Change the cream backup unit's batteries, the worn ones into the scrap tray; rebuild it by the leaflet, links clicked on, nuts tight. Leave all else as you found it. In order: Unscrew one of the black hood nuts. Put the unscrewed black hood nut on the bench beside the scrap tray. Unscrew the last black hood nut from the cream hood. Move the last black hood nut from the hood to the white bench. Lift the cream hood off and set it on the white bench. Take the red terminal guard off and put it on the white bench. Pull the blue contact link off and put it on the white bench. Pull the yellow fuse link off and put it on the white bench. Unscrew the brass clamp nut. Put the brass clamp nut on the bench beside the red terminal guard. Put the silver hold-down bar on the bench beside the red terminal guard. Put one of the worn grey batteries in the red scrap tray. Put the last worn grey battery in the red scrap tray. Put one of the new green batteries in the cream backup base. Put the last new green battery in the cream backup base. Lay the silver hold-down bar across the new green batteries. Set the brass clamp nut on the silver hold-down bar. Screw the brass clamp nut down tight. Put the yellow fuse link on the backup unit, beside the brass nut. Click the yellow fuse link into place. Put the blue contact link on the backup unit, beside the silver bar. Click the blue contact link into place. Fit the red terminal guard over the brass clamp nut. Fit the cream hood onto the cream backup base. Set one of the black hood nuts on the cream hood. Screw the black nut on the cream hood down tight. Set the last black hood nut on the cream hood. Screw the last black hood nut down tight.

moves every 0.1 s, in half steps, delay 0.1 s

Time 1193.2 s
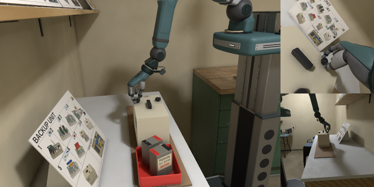C521 R490604500499600502404499472001t503536624i527559626m507544571e544468518

Rt514509497
Rt515510496i494490495
Rt515511496i494489496
Rt515512496
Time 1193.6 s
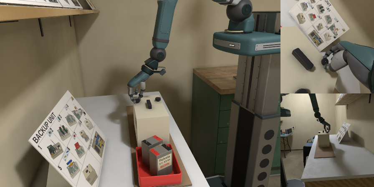C521 R490604500499600502404500472005t505533623i522562625m507544571e544468517

Rt515513496
Rt511498501i497502500
R500498506t510496501i497505500
Rt508495501i497505500
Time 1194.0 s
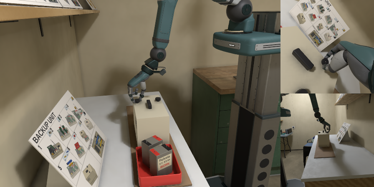C521 R491604500499600502404500472010t511529624i516565626m507544571e544468517

Rt500497500i502503500
Rt491500500i509500500
Rt486504500i514496500
Rt486508500i513493500
